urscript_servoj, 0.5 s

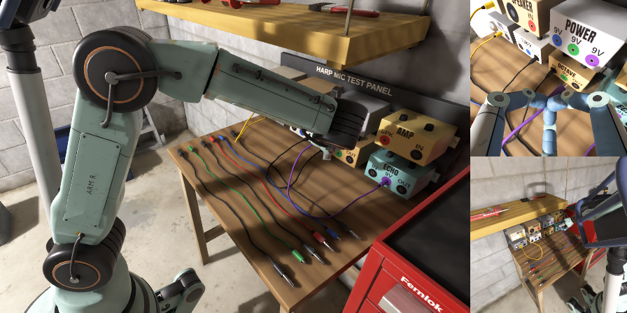R joints 26 8 97 68 58 17, 593 -60 154, 61 52 -60, 35 -85 -38, 1, tips 0 -9 133, 6 3 129, -8 7 133. Torso joints 8. Base. Camera 96 -428 535, 40 70 -60, 84 -53 -6
servoj([0.4560, 0.1339, 1.6880, 1.1868, 1.0167, 0.3032])
rq_move(252)
set_thumb([0.000, -0.009, 0.133])
set_index([0.006, 0.003, 0.129])
set_middle([-0.008, 0.007, 0.133])
set_torso([0.008])
set_base([0.000, 0.000, 0.0000])

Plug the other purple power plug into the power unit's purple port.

servoj([0.4254, 0.2585, 1.5182, 1.1815, 0.9936, 0.3970])
rq_move(255)
set_thumb([0.000, -0.002, 0.128])
set_index([0.002, 0.001, 0.127])
set_middle([0.001, -0.001, 0.125])
